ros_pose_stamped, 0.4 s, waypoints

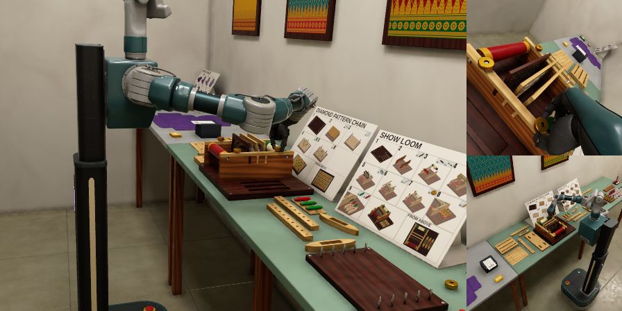R 575 -34 941, 0 -1 -100, -26 97 -1, 15, tips 14 26 125, 15 68 125, 7 45 70, -10 41 63, -22 40 56. Base. Camera -182 -1612 1348, 33 91 -25, 94 -33 5
pose: {position: {x: 0.5751, y: -0.0345, z: 0.9410}, orientation: {x: 0.132, y: -0.991, z: 0.003, w: 0.001}}
gripper: {position: 0.0153}
thumb: {thumb_x: 0.0141, thumb_y: 0.0261, thumb_z: 0.1245}
index: {index_x: 0.0150, index_y: 0.0677, index_z: 0.1251}
middle: {middle_x: 0.0066, middle_y: 0.0451, middle_z: 0.0700}
ring: {ring_x: -0.0097, ring_y: 0.0415, ring_z: 0.0625}
little: {little_x: -0.0217, little_y: 0.0401, little_z: 0.0562}
base: {forward: 0.0000, left: 0.0000, turn_left: 0.000}

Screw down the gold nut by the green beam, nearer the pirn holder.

pose: {position: {x: 0.5751, y: -0.0343, z: 0.9410}, orientation: {x: 0.132, y: -0.991, z: 0.003, w: 0.001}}
gripper: {position: 0.0102}
thumb: {thumb_x: -0.0023, thumb_y: 0.0308, thumb_z: 0.1246}
index: {index_x: 0.0310, index_y: 0.0637, index_z: 0.1252}
middle: {middle_x: 0.0066, middle_y: 0.0450, middle_z: 0.0696}
ring: {ring_x: -0.0097, ring_y: 0.0415, ring_z: 0.0627}
little: {little_x: -0.0214, little_y: 0.0401, little_z: 0.0557}
base: {forward: 0.0000, left: 0.0001, turn_left: 0.000}
